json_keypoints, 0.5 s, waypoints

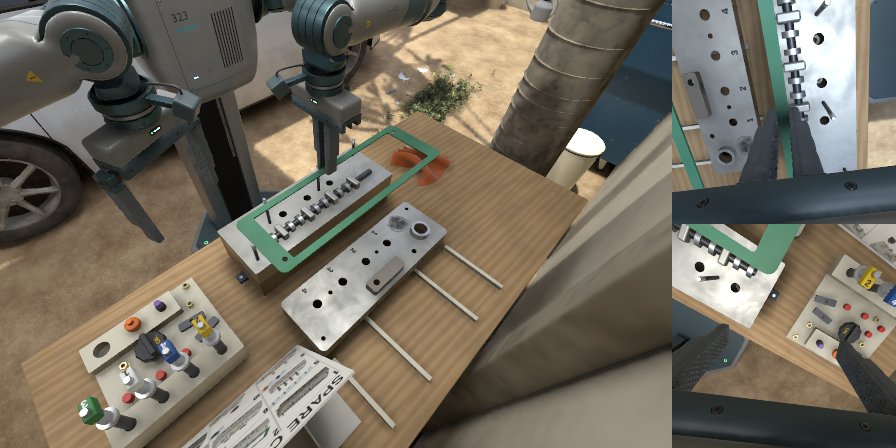R 497 -292 1085, 0 0 -100, 38 -93 0, 128. L 557 -22 1044, 2 0 -100, -100 0 -2, 13. Base. Camera 918 -356 1482, -43 43 -79, 70 72 1
{"right": {"points": [497.2, -291.8, 1204.9, 468.9, -223.4, 1084.9, 524.9, -360.4, 1084.9]}, "left": {"points": [555.0, -22.0, 1163.8, 540.6, -21.6, 1043.5, 573.5, -21.7, 1044.1]}, "base": [0.0, 0.0, 0.000]}

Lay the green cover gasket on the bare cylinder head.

{"right": {"points": [497.1, -291.6, 1204.9, 468.9, -223.3, 1084.8, 524.9, -360.3, 1085.0]}, "left": {"points": [438.7, -20.7, 1135.8, 429.1, -20.3, 1015.8, 449.1, -20.4, 1015.8]}, "base": [0.0, 0.1, 0.000]}
